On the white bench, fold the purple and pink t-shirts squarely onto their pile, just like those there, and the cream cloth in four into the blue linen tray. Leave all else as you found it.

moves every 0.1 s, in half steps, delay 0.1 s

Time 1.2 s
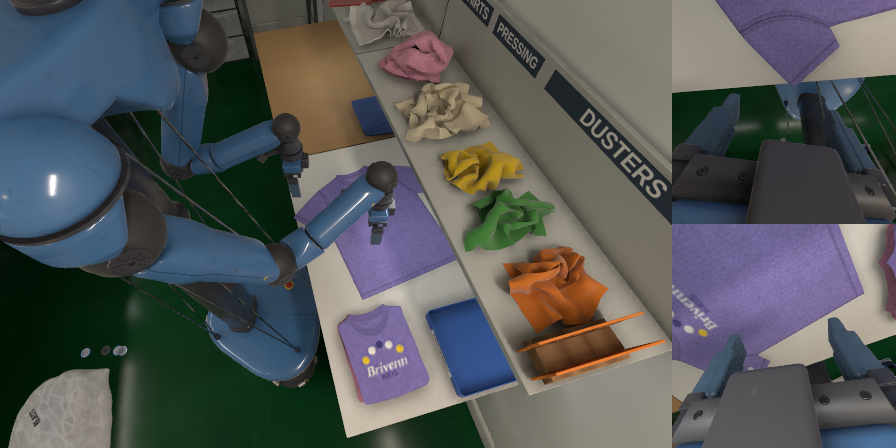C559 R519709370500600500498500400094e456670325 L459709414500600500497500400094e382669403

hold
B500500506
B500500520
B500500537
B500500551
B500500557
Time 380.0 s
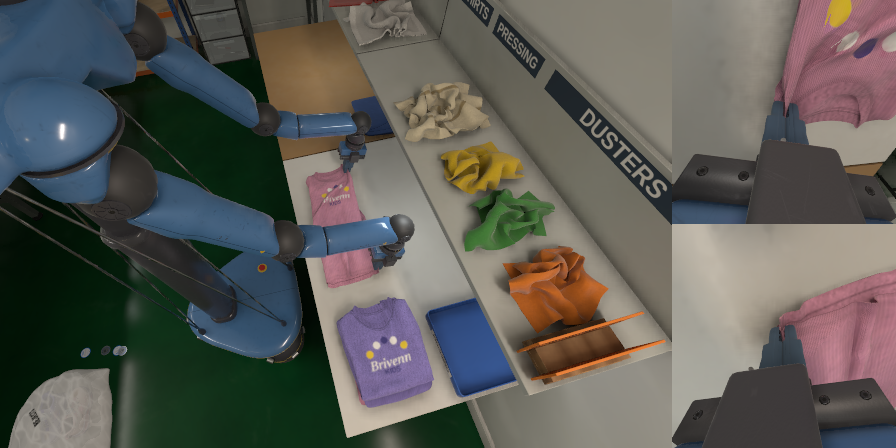C559 R523749357480598495404479481004e460670340 L500749459479598495404479481004e437669444

R500500500500500500514 L498500500500500500514
hold
hold
hold
hold
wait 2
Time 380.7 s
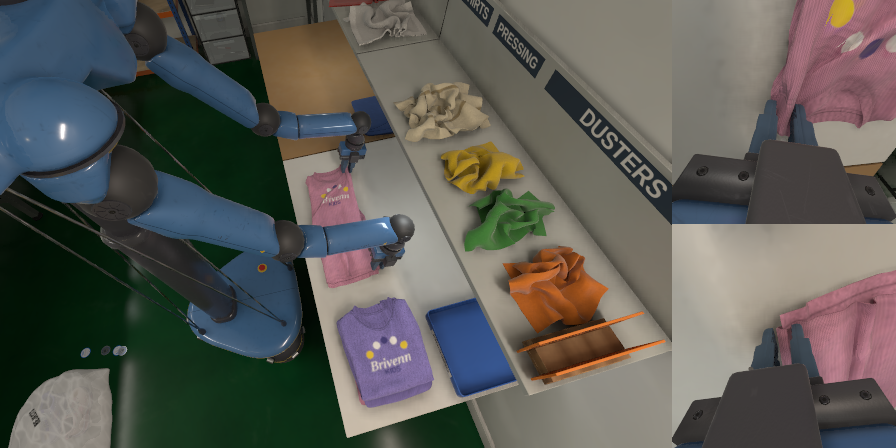C559 R523749357480598495404479481018e460670340 L500749459479598495404479481018e437669444

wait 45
R500494500 L500494500
R500482500e502482500 L500482500e502482500
R500466500e502462500 L500466500e502462500
R500454500e502456500 L500454500e500456500
R498448500e498460500 L498448500e499460498
R498450500e498460500 L498450500e499460498
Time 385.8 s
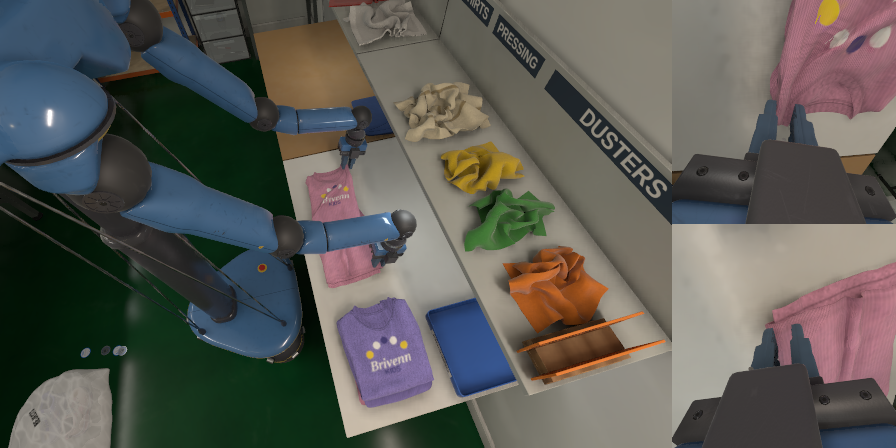C559 R523742357480598495404479481018e460664340 L500742459479598495404479481018e437663444

R500456500e500458500 L498456500e500458500
R498466500e504456501 L500466500e504456501
R500480500e506464501 L500480500e506462501
hold
hold
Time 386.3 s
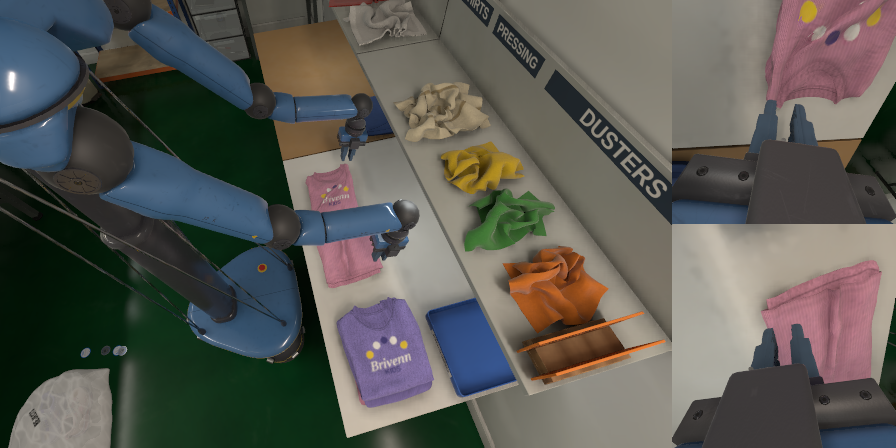C559 R523732357480598495404479481018e460652340 L500731459479598495404479481018e437652444

hold
hold
hold
R492496506502494500500 L498496500502494500500
R486492515502484499503 L498494501502484499503
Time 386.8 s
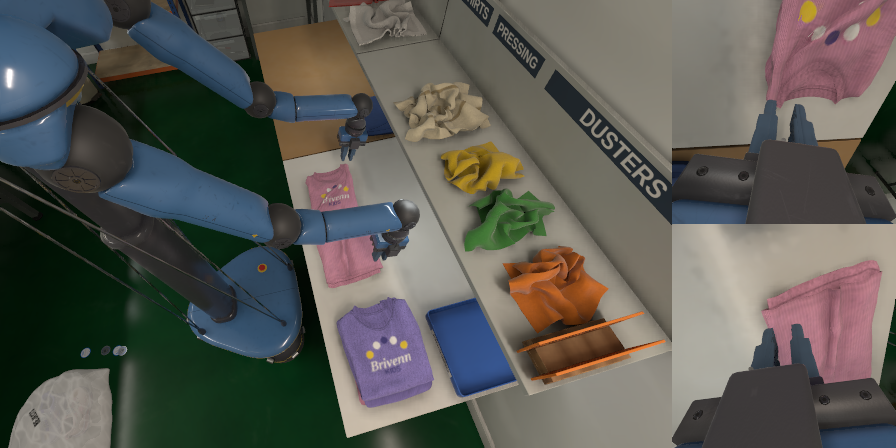C559 R523732357480598495404479480018e460652340 L500731459479598495404479481018e437652444

R478488523503476497500 L497492503503476497500
R472486530503470495500 L495492505505470495500
R469488535503466495500 L492492506505466495500
R469488535505466495500 L492492506505466495500
R469488534505468495500 L493492504505468495500
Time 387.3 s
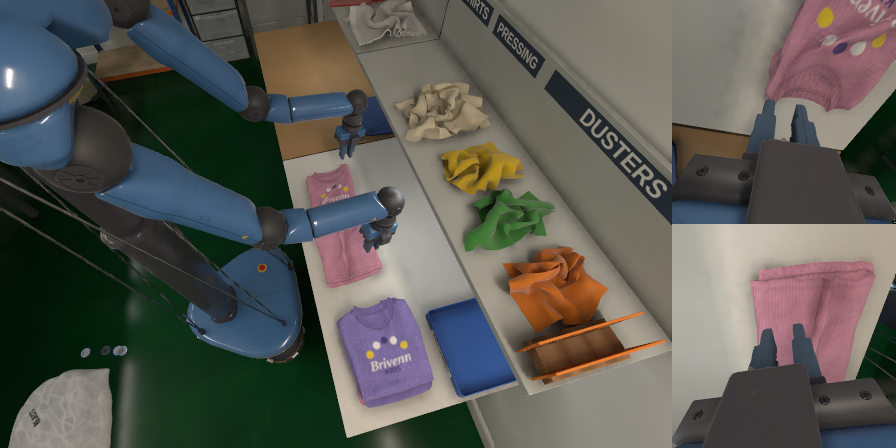C559 R516728365485599494412484455021e452657341 L498729461484599494412483455021e433655444

R471490534505468495503 L495492503505468497503
R473490534505466495500 L495494503505466497500
R471490534503466495500 L495494505505466495500
R470490536503466495500 L493494504505466495500
R470492536505466495503 L493494504505468495500
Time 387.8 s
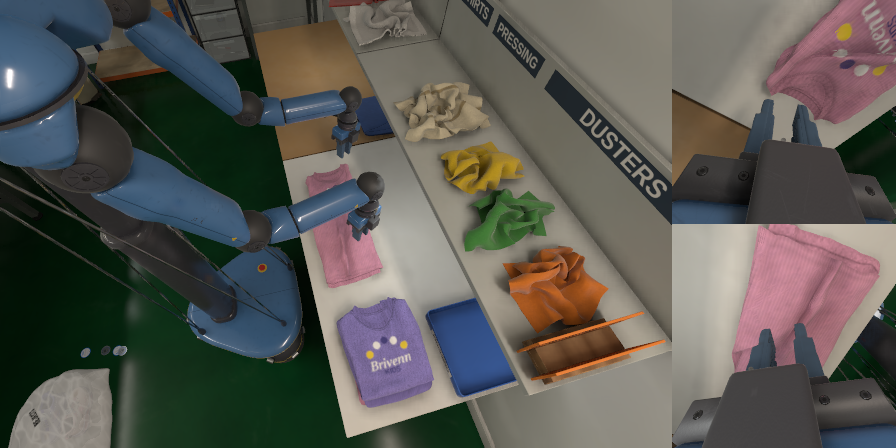C559 R508726375492600494431491428024e442661342 L497727462490599495431490429024e427658443

R471492534505468495500 L491496504505468495500
R471494534505468495500 L493496504505466495504
R471494534505466495500 L493496504505466497500
R471496534505466495500 L493496502503468495505
R472498536505468495500 L491498502503468495500
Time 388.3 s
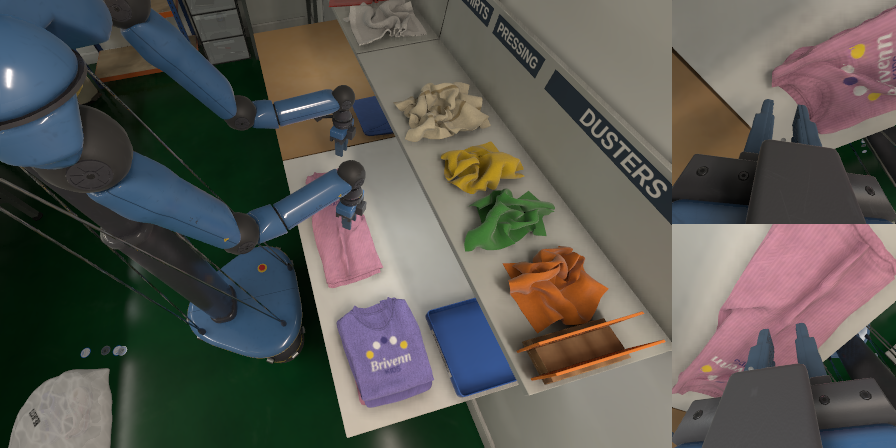C559 R500724385499600498457497410027e434664342 L495726463496600497457496410024e421661442

R470498536503468495504 L491498504505466497507
R470498536503466495500 L493498504505466497500
R471498534503466497505 L491500502502466499500
R471500534502466499500 L491500502500466498500
R472500536500466500507 L493500502500466498503
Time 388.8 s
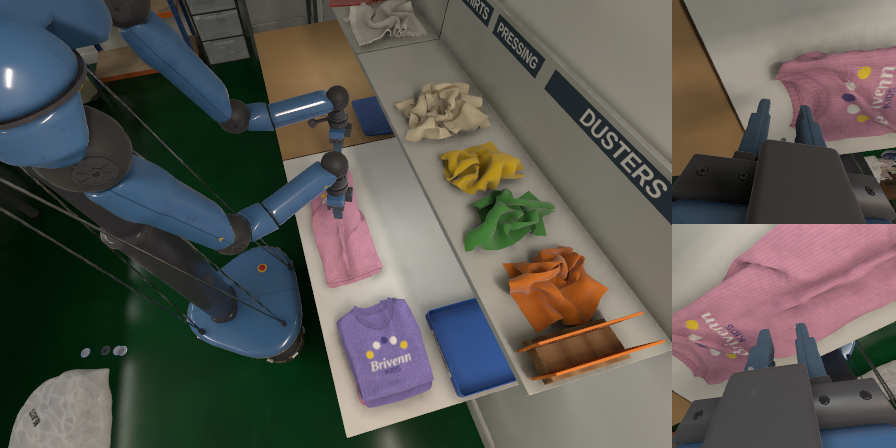C559 R492723395504600501488501401032e429665342 L493726464500600500489500401031e417663441

R472500536500466500500 L491500502500466500500
R472500536500466498500 L491500502500466500500
R470502536500466498500 L491500502500466500500
R471502534500466500503 L489500503500468500503
R473502534502466500500 L489500503500468500500
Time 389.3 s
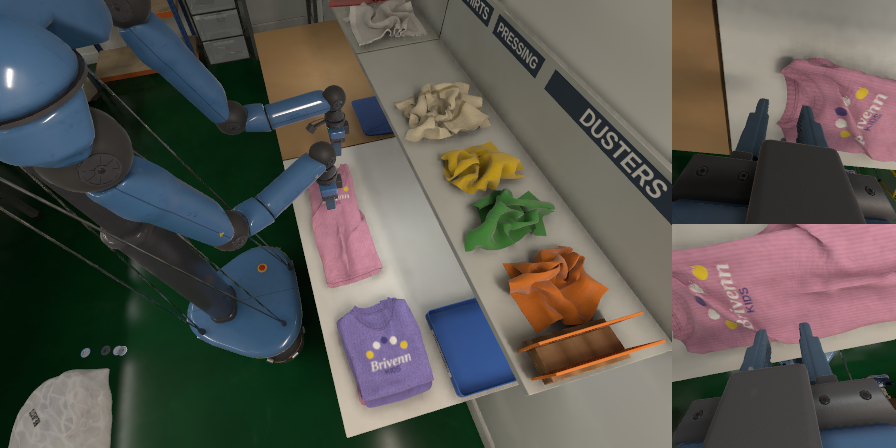C559 R484724405504600502522501402037e427665345 L490726464500600500522500402037e414664441

R472502536502466499500 L489500501500466500500
R472502536500466498500 L489502501500466500500
R470502536500466500504 L487502501500466500504
R470504536500466500500 L487502501500466500500
R472506536500466498500 L487502501500466500500
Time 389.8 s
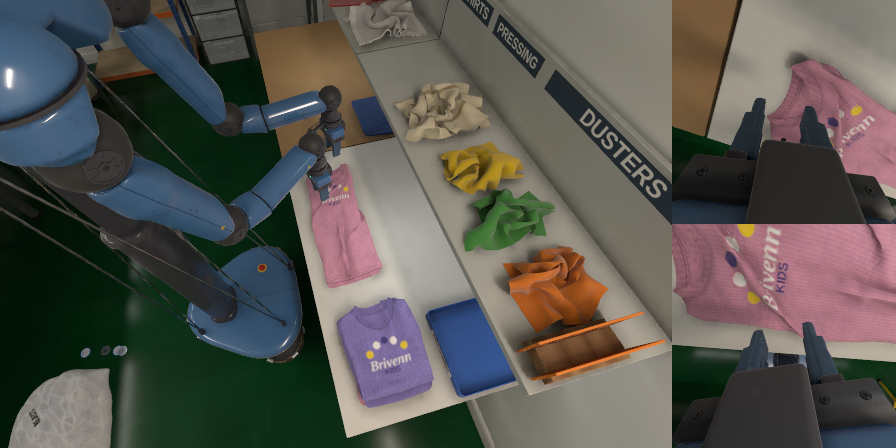C559 R477725415504600504553501415041e426664348 L487727465500600500552500415041e411665440

R472504536500466498500 L487502501500466500500
R472506536500466500503 L487502501500466500503
R472506536500466500500 L487504501500466500500
R472506536502468500500 L487504501500466500500
R475508533502470500500 L487504501500470500500
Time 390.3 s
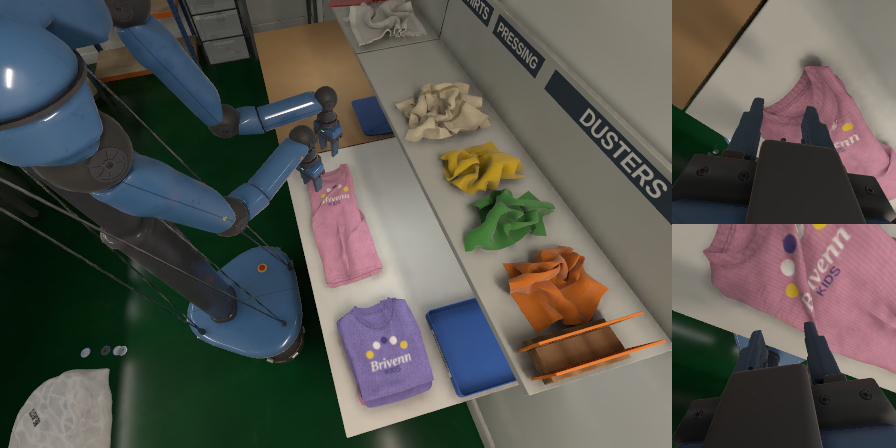C559 R469727426504600505577500437044e426663354 L484728465500600500577500437044e408665439

R478508530500472498500 L490504500500474500500
R482504524500478498500 L492502500500478500500
R486502515500486500500 L494502500500484500500
R494502507500494500500
L500500500500498500500
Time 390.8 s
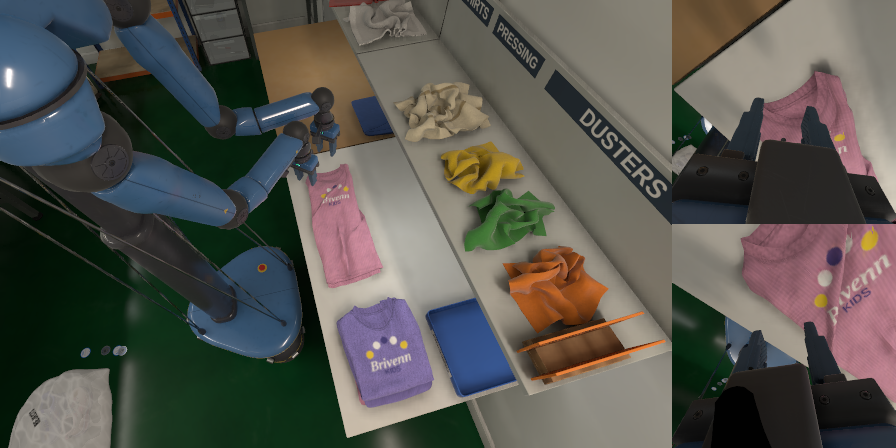C559 R464728432503600506589500454044e426662358 L481729466500600500589500454044e406666439

hold
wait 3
R498498500
hold
hold
hold
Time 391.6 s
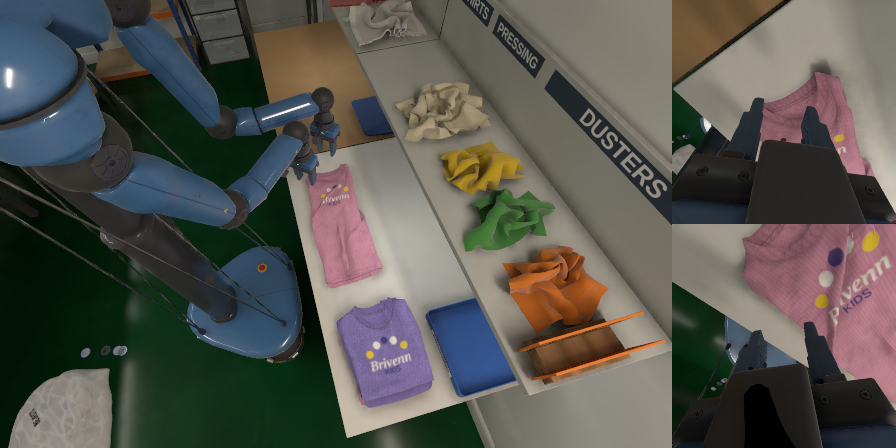C559 R464728432503600506589500454044e426662358 L481729466500600500589500454044e406666439

B499501498
B498504490
B498509479
B497514469
R499500504500498500500 B495518460
R499500504 B494522451
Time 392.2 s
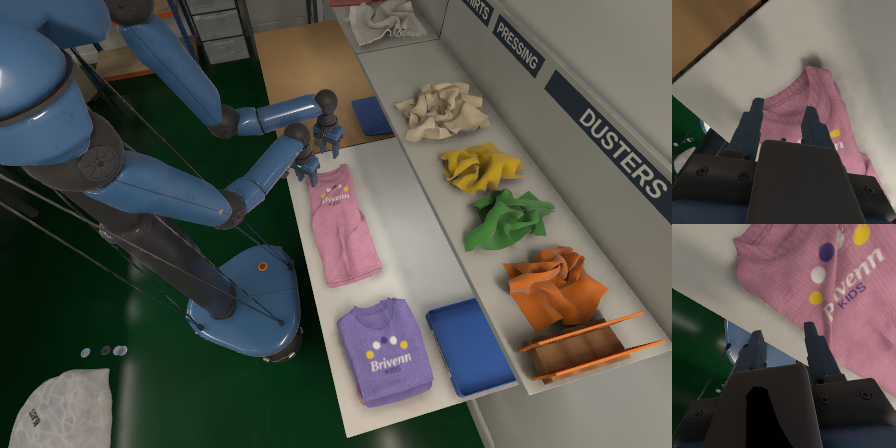C559 R466728430503600506586500449044e423662358 L485728462500600500586500449044e408666441

R500498502500500500500 B494525443
B494528436
R500500500 B493531430
B493533426
B493533424
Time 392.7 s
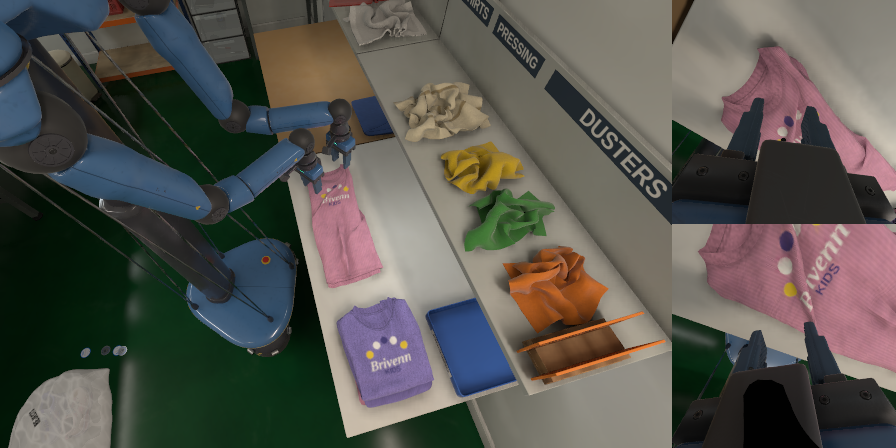C559 R470728423505600505572500431044e412662362 L496728450500600500572500431044e416666446

B492534423
B492534423
B493533425
B493531429
B493529434
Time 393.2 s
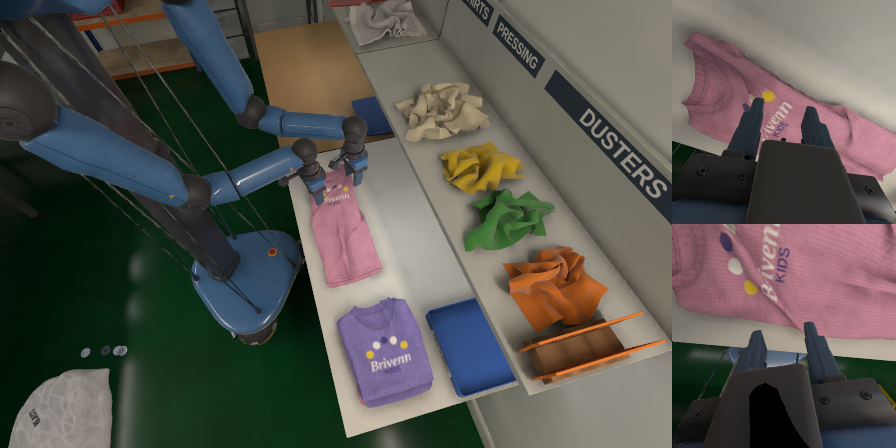C559 R473728412506600504549500413044e400662371 L506728430500600500549500413044e429666449

B494526440
B495523447
B495519455
B496515465
B497511476
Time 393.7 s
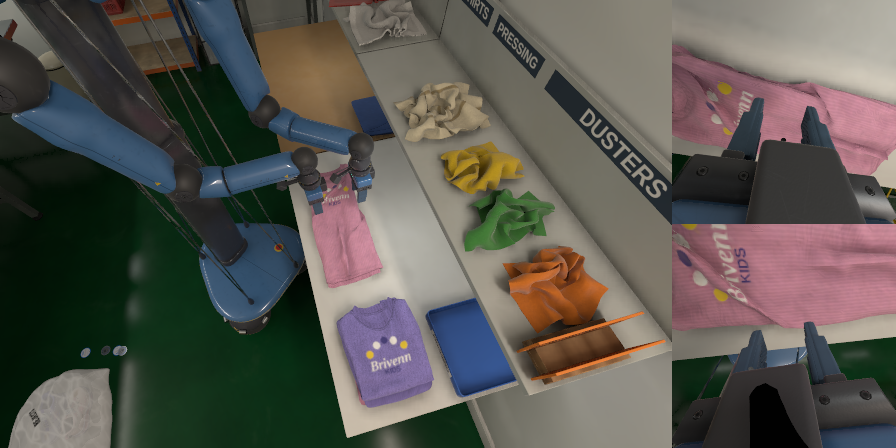C559 R474728403507600502528500404044e393662379 L510729413500600500528500404044e438666449

B498506486
hold
hold
hold
hold
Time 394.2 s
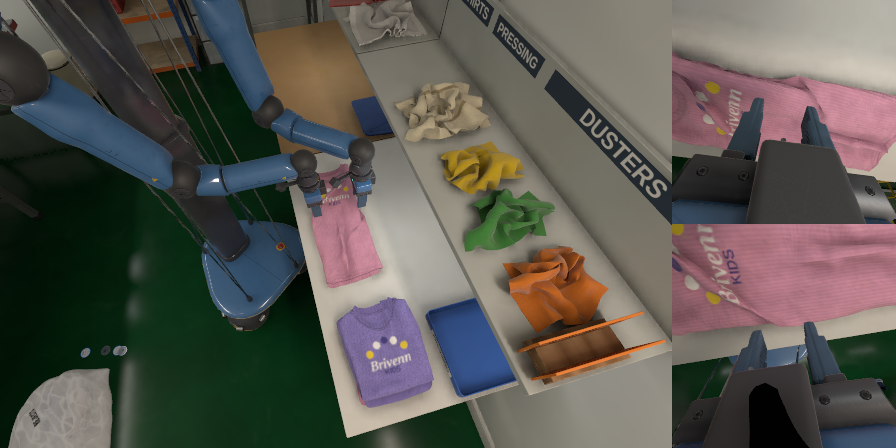C559 R473728401507600502524500403044e392662381 L510729410500600500524500403044e440666449

hold
hold
R500522490 L494522492
R501546480 L488544483
R499556481 L490552483
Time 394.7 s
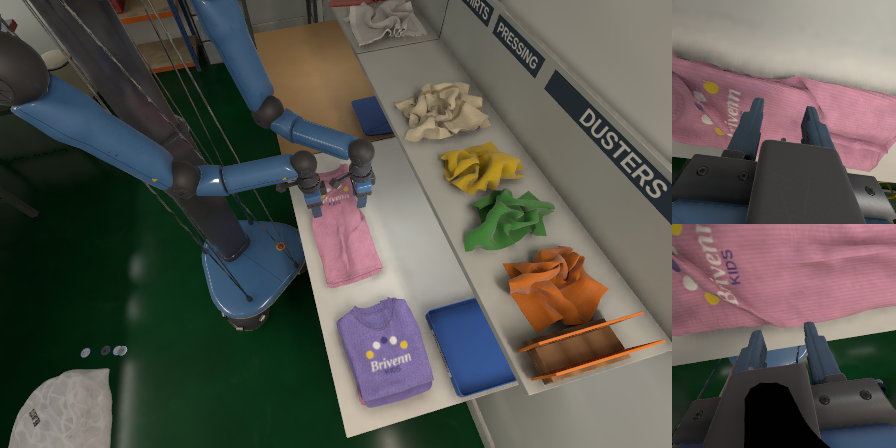C559 R473729401507600502524500403044e392662381 L510729409500600500524500403044e440666449

R500556490 L496554491
R501556496 L499556498
R498552500 L500552500
R500530502 L500530500
R500508502 L500508500
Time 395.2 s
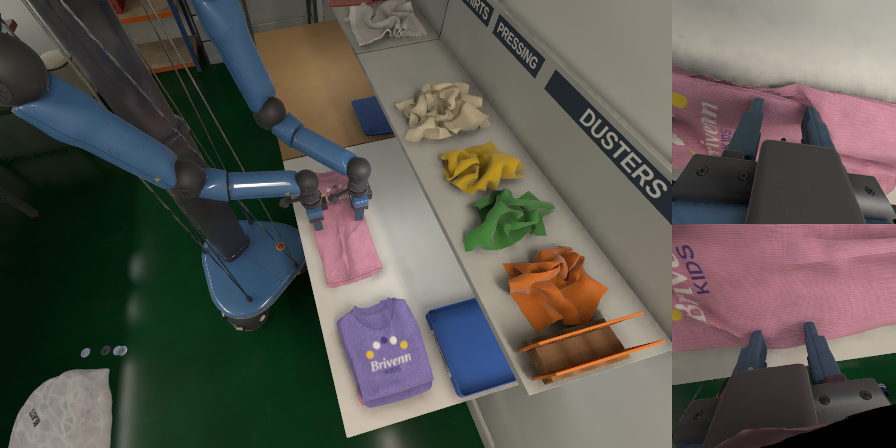C559 R473746397506600502524500403044e396660381 L508746407500600500524500403044e442665447

hold
hold
hold
hold
R500500500
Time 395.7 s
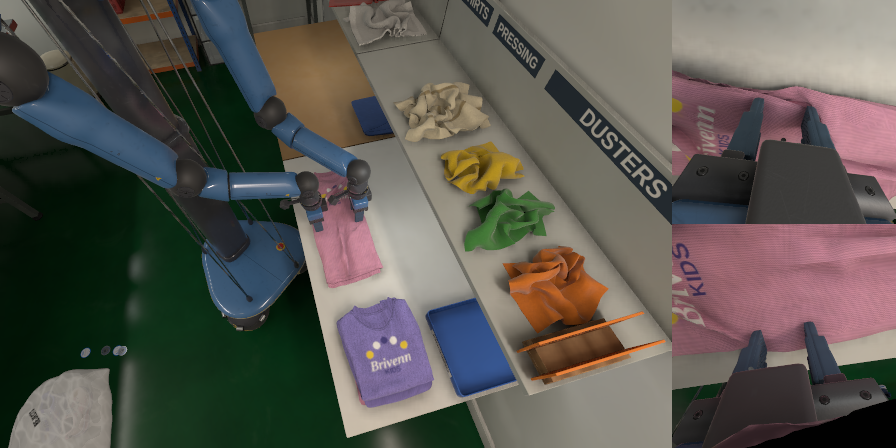C559 R473747397507600502524500403044e396660381 L508747407500600500524500403044e443665447

R500502500 L500502500
R500506500 L498504500
R500508500 L498506500
R500508500
R502506500 L502502500
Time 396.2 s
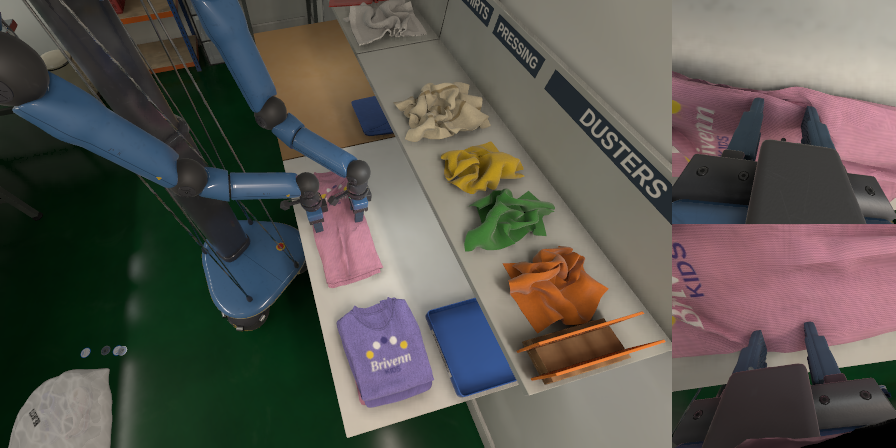C559 R473748397507600502524500403044e397659381 L508748407500600500524500403044e443665447

R500506500 L502504500
R500508500 L500504500
R500508500
R500506500 L498504501
R500506500 L500506500
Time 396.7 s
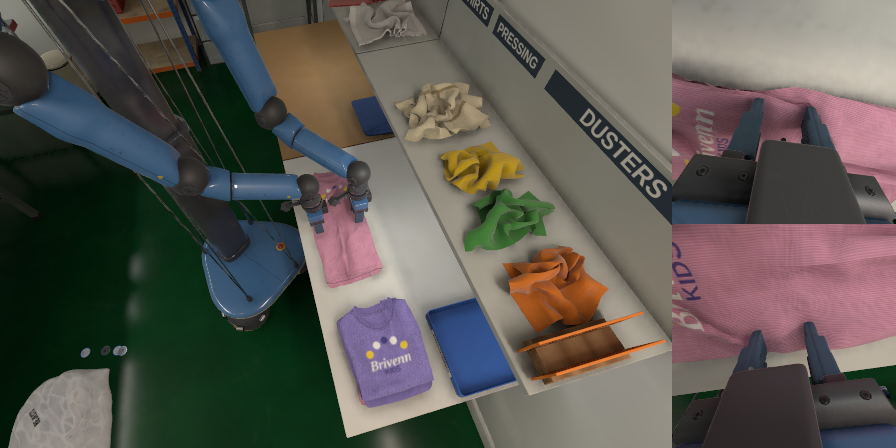C559 R473750397507600502524500403044e398659381 L508749407500600500524500403044e443665446

L500504500
R500506500
hold
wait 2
L500504500
R498508500 L500506500
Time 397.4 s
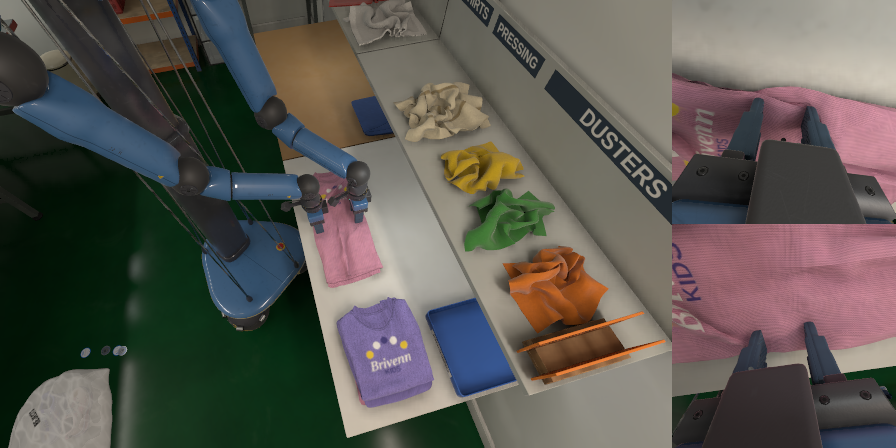C559 R474750398507600502524500403044e399658382 L508749407500600500524500403044e443665446

L500506500
hold
L502506500
hold
R500510500
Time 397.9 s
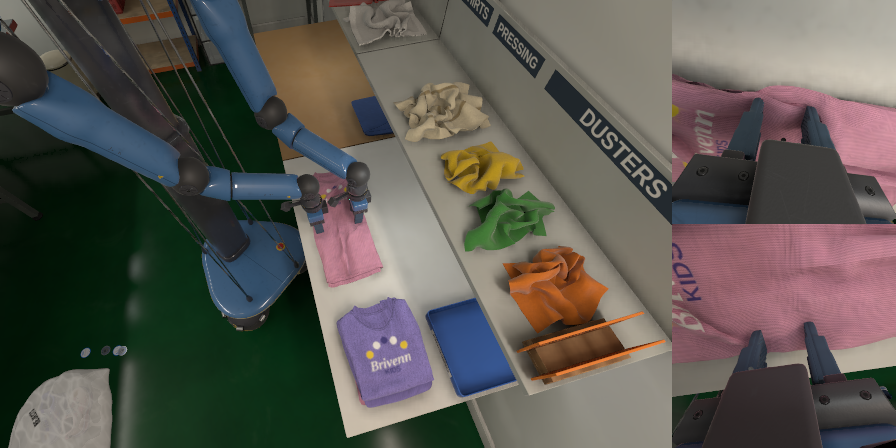C559 R474750398507600502524500403044e399658382 L508750407500600500524500403044e444665446

R500510500500500500495 L500506500500500502495
R498508500 L500508500
hold
hold
hold
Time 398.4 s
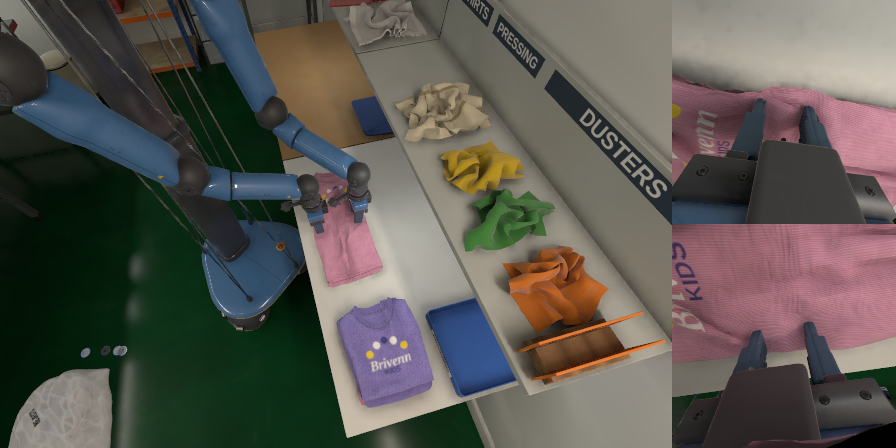C559 R474750398507600502524500403044e399658382 L508750407500600500524500403039e444665446

R499510498 L500508500
R499510498500500502496 L500508500500500500496
hold
R498510500500500502495 L502508500498500500495
hold
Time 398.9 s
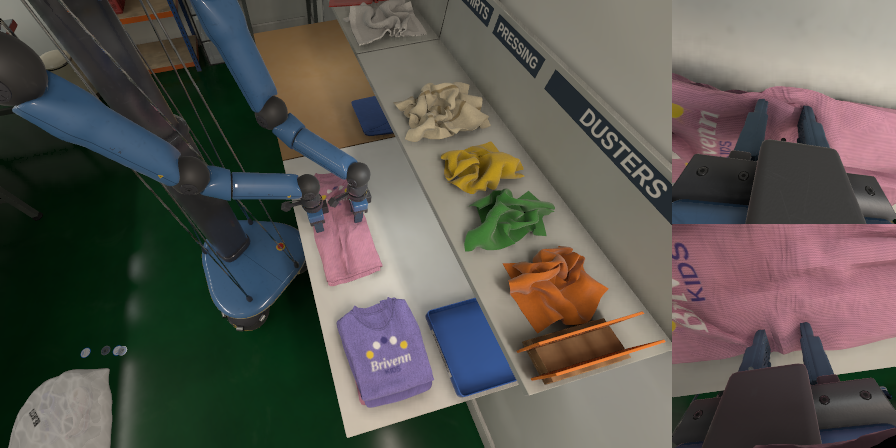C559 R474750398507600502524500403036e399658382 L508750407500600500524500403036e444665446

R496508499500500500495 L500506500500500500495
L500508500
R497510497500500502496 L500508500500500502496
hold
R496510499500500500495 L500508500500500500495
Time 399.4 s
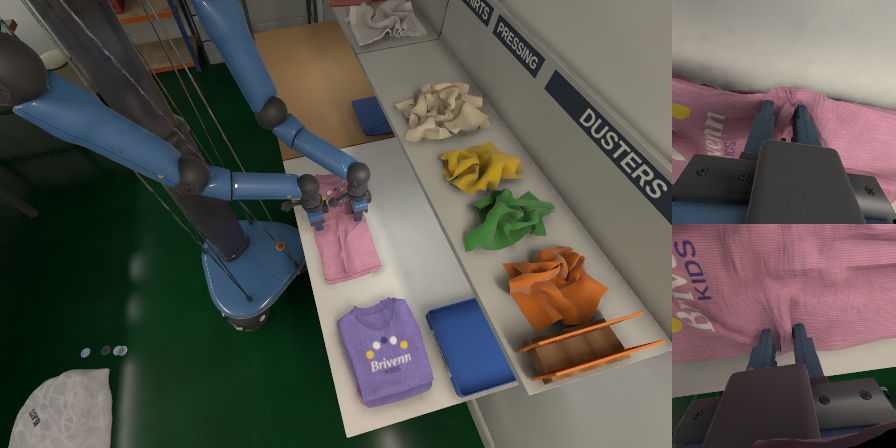C559 R474750398507600502524500403024e399658382 L508750407500600500524500403024e444665446

hold
R497510497500500502496 L500508500500500500495
hold
R497510497500500502495 L500510500498500501494
hold
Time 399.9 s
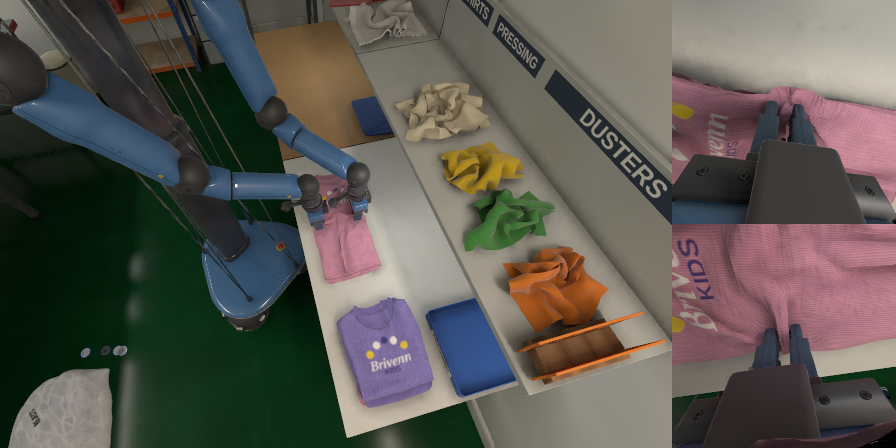C559 R474750398507600502524500403016e399658382 L508750407500600501524500403016e444665446

R496510499500500500494 L500508500500500500494
R498510500500500500494 L500508500500500500494
hold
R497510497500500502500 L500510500
hold
